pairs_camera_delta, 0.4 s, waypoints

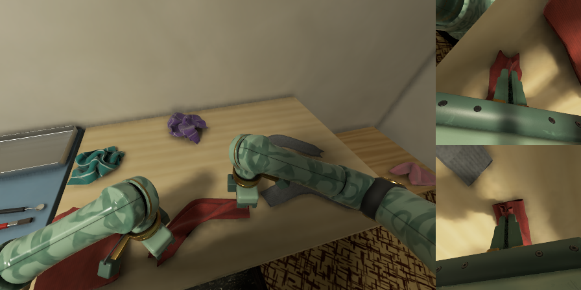R 70 164 538, 0 71 70, -1 70 -71, 4. L -146 244 458, 0 71 71, -79 -44 44, 4. Base. Head -15 45. Camera 1316, 0 -71 -71

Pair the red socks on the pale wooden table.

R: position x=+1 y=+15 z=+11 grip=-4 | L: position x=+1 y=+16 z=+10 grip=-3 | base forward=+0 left=+0 turn_left=+0.0
